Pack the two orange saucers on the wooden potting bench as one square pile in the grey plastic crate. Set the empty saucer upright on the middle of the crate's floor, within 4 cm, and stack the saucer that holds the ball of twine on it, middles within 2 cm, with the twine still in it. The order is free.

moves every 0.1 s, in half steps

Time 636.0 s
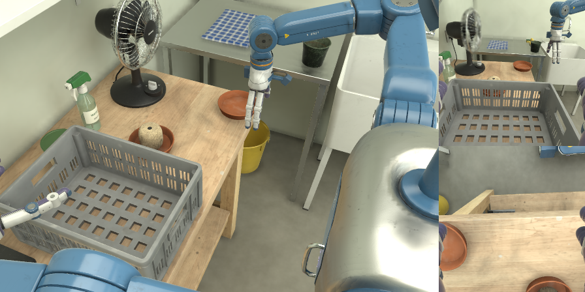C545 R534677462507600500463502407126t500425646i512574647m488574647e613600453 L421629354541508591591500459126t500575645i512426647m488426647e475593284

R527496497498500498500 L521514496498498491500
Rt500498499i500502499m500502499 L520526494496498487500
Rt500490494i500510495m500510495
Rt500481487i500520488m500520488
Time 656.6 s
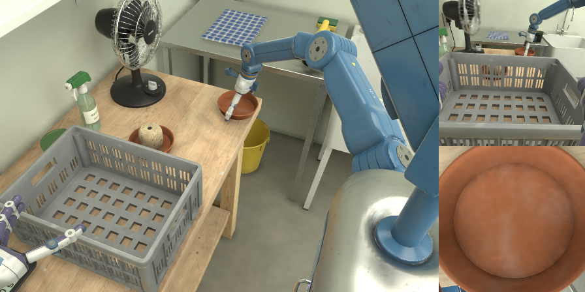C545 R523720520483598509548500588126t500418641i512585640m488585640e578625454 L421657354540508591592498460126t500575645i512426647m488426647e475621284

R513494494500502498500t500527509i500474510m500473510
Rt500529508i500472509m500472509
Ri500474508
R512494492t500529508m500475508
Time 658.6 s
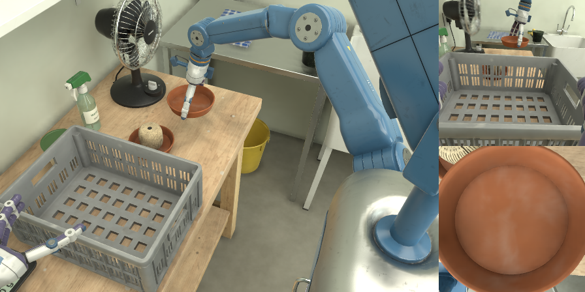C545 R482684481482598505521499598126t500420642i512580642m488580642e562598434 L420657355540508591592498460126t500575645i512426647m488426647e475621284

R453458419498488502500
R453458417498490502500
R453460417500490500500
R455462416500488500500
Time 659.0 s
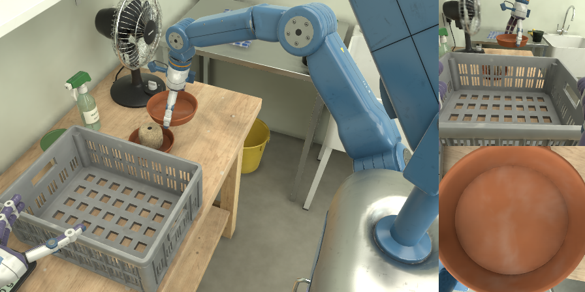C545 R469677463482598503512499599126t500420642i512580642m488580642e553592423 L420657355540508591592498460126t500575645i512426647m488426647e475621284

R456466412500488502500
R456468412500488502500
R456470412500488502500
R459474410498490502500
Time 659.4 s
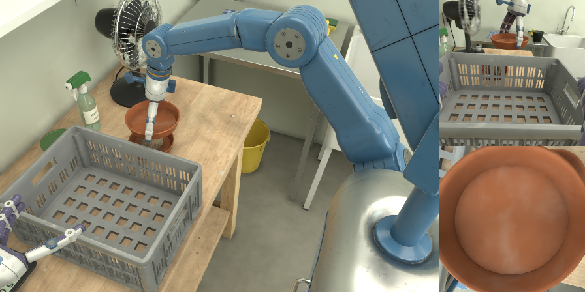C545 R458672444482598502503499600126t500420642i512580642m488580642e545589410 L420657354540508591592498460126t500575645i512426647m488426647e475621284

R459478408498490502500
R459480406500488502500
R460484402500486502500
R464490405498488502500
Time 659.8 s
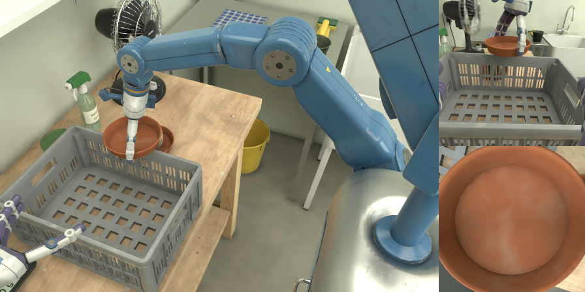C545 R448670424482598500494499600126t500420642i512580642m488580642e538589396 L420657354540508591592498460126t500575645i512426647m488426647e475621284

R468496414498490502500
R474502426498490502500
R481504441497492504500
R490502457
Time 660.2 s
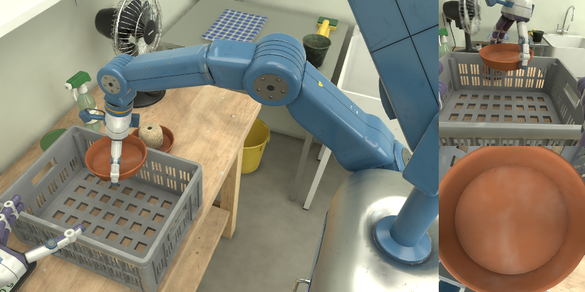C545 R441672409481598498488499599126t500420642i512580642m488580642e533592386 L420657354540508591592498460126t500575645i512426647m488426647e475621284

R498498477500498502500
hold
hold
R509492498
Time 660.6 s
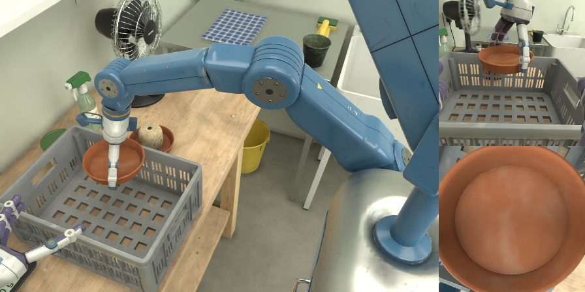C545 R440672408481598498488499599126t500420642i512580642m488580642e532593385 L420657354540508591592498460126t500575645i512426647m488426647e475621284

R507492493
R503498484500498500500
R497508473500496500500
R491522462500494500500
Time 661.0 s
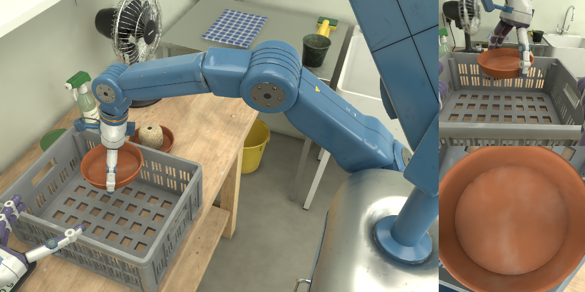C545 R439675404481598498486499599126t500420642i512580642m488580642e531594383 L420657354540508591592498460126t500575645i512426647m488426647e475621284

R486534457500494502500
R486554458498496502500
R490570466498496502500
R496580479500496502500
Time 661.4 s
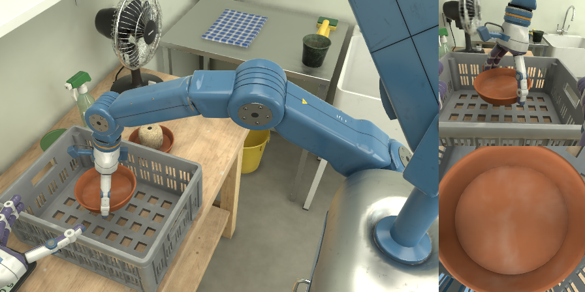C545 R435689397481598497483500599126t500420642i512580642m488580642e526601380 L420657354540508591592498460126t500575645i512426647m488426647e475621284

R500584488
R504580493
R507572495
R509556496
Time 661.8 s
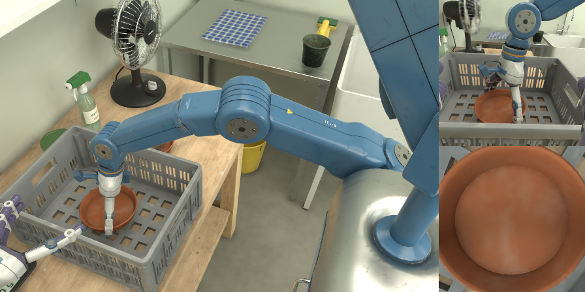C545 R434708397481598497482500598126t500420642i512580642m488580642e520611381 L420657354540508591592498460126t500575645i512426647m488426647e475621284

R509542494
R509528494
R509514496
R509502496
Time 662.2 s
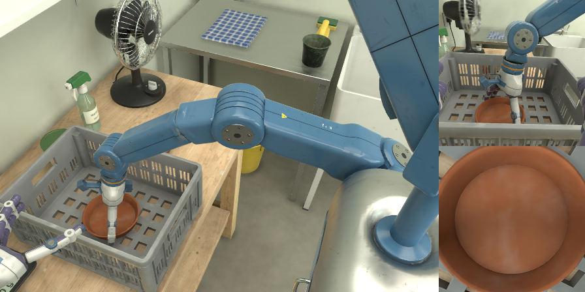C545 R434715397481598497482499598126t500420642i512580642m488580642e518616382 L420657354540508591592498460126t500575645i512426647m488426647e475621284

hold
hold
R507498493t500521507i500482506m500482506
Rt500507503i500494503m500494503
Rt500499499i500501499m500501499
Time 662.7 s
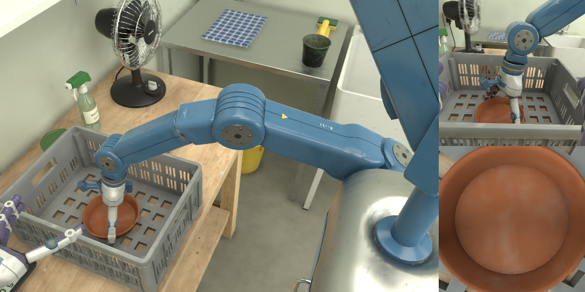C545 R434715397481598498482499598126t500420642i512581642m488581642e518616382 L421657354540508591592498460126t500575645i512426647m488426647e475621284

R507496495t500497498i500503498m500503498
Rt500495497i500505497m500504497
Rt500488492i500511493m500511493
Rt500490493i500507495m500508495
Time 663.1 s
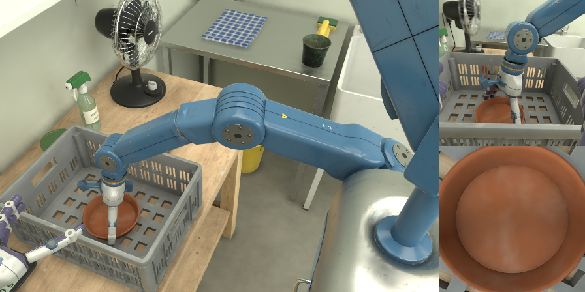C545 R434715397481598497483499598126t500414638i512586639m488586639e518616382 L421657354540508591592498460126t500575645i512426647m488426647e475621284

Rt500494496i500503497m500504497
R507494495t500499500
R507480495t500501501
R507462495i500501500
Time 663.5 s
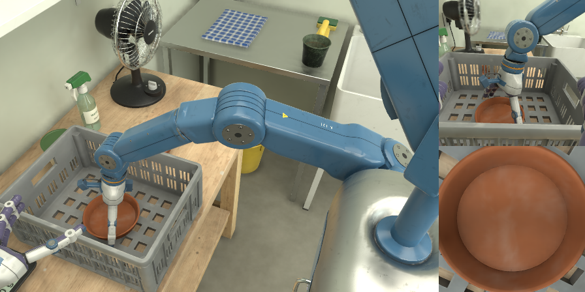C545 R434714397481598497483500598126t500408634i512589636m488590636e519615382 L420657354540508591592498460126t500575645i512426647m488426647e475621284

R507442493
R507424493
R505410497
R504400501
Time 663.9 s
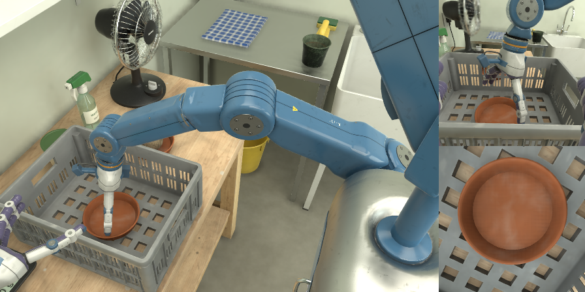C545 R434698397480598497483499598126t500409635i512590636m488590636e522607381 L421657354540508591592498460126t500575645i512426647m488426647e475621284

R504394509
R508398522498502498500
R518418544499506496500
R528436567500508498500
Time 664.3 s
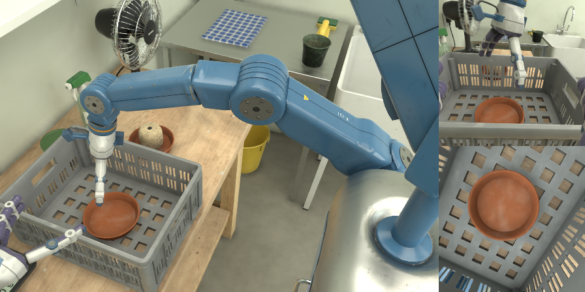C545 R433676403481598497485500599126t500409635i512590636m488590636e527600384 L421657354540508591592498460126t500575645i512426647m488426647e475621284

R537462583498510498500
R539476593499512496500
R542492596499512496500
R544504596501512496500
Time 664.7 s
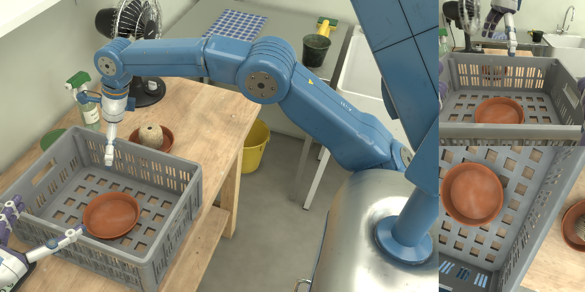C545 R439668423481598498493501600126t500409635i512590636m488590636e531598396 L421657354540508591592498460126t500575645i512426647m488426647e475621284

R547510595501514496500
R547518593499514496500
R549526593499514496500
R550538589499516494500
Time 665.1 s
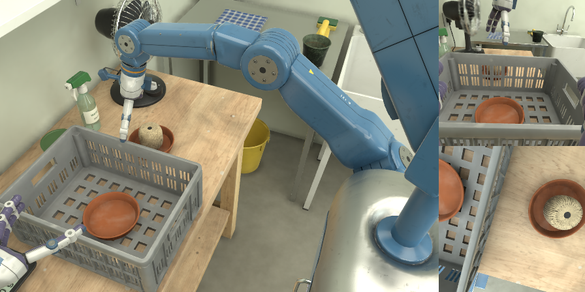C545 R446670446481598500504501600126t500409635i512590636m488590636e534601409 L421657354540508591592498460126t500575645i512426647m488426647e475621284

R547554581501516494500
R545572570501516496500
R537588552499518496500
R530598534499518496500
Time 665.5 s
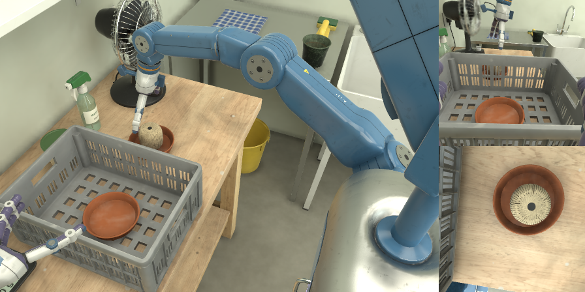C545 R451682464482598502516501599126t500409635i512590636m488590636e534610419 L421657354540508591592498460126t500575645i512426647m488426647e475621284

R526596515499516496500
R522584504499512496500
R523570496499508496500
R525552489499506496500
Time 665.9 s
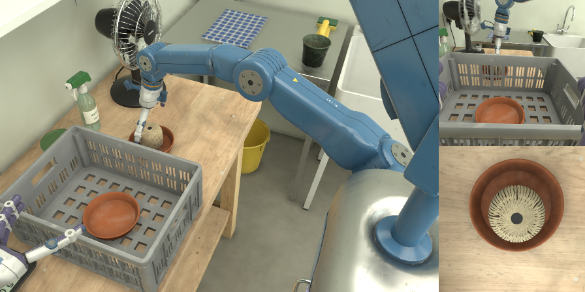C545 R451698469483599504526501597126t500409635i512590636m488590636e532620422 L420657354540508591592498460126t500575645i512426647m488426647e475621284

R527534485
R528524483
hold
hold
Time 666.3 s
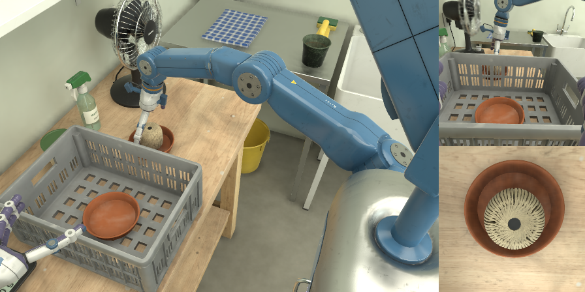C545 R451700470483598505527500596126t500409635i512590636m488590636e531621423 L421657354540508591592498460126t500575645i512426647m488426647e475621284

R530536481
R532554484
R534572484
R534584482
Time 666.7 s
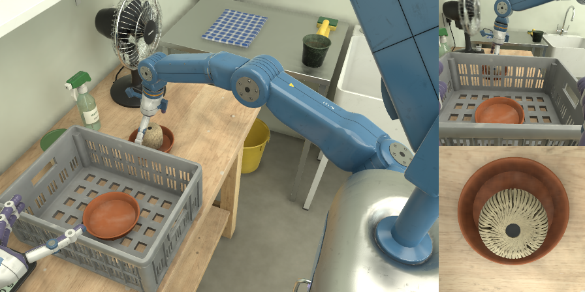C545 R451707470483598505527500596126t500409635i512590636m488590636e530625423 L421657354540508591592498460126t500575645i512426647m488426647e475621284

R532582480
R531574480
R531558480
R532542480497502495500
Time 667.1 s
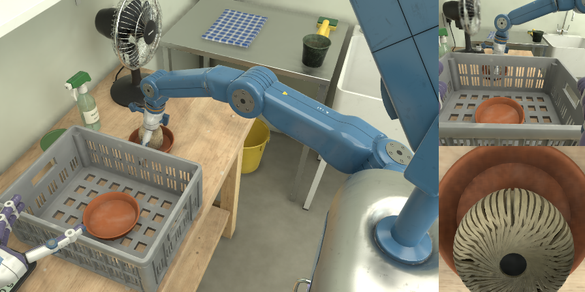C545 R451719470483598505527500596126t500409635i512590636m488590636e529633424 L420657354540508591592498460126t500575645i512426647m488426647e475621284

R534528480
hold
hold
hold
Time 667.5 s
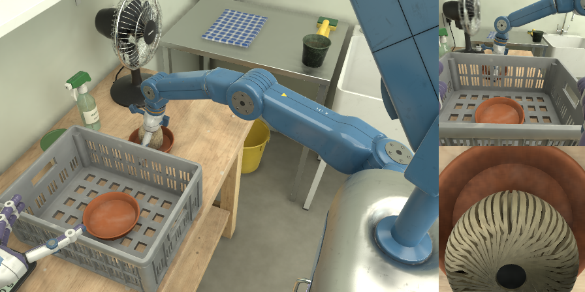C545 R451720471483598505527500596126t500409635i512590636m488590636e528634424 L421657354540508591592498460126t500575645i512426647m488426647e475621284

Rt500504503i500496503m500497502
hold
Rt500504503i500496503m500497502
Rt500504503i500496503m500498502
